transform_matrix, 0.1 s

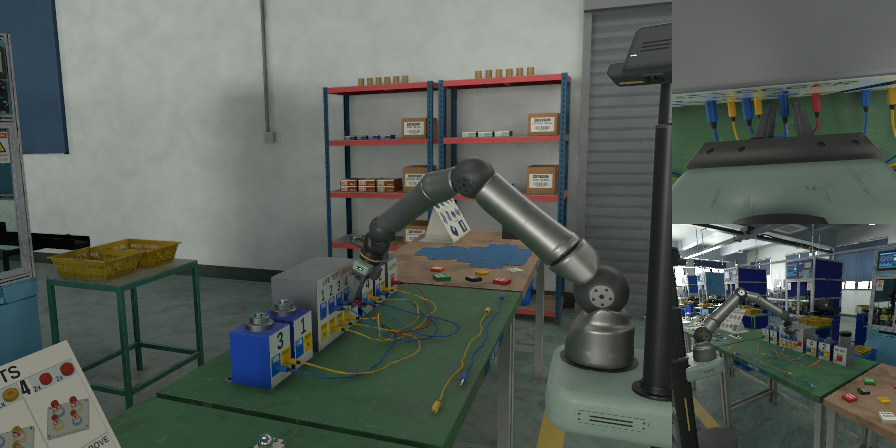R 706 -163 110, 42 0 -91, -1 -100 0, 24. Base. Camera 52 1442 587, 40 -91 -15, -92 -40 -3
matrix: 0.907 -0.009 0.421 0.706 -0.008 -1.000 -0.003 -0.163 0.421 0.000 -0.907 0.110; gripper: 0.024
base: 0.000 0.000 0.000

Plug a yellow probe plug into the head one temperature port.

matrix: 0.906 0.044 0.421 0.688 0.039 -0.999 0.019 -0.151 0.421 0.000 -0.907 0.132
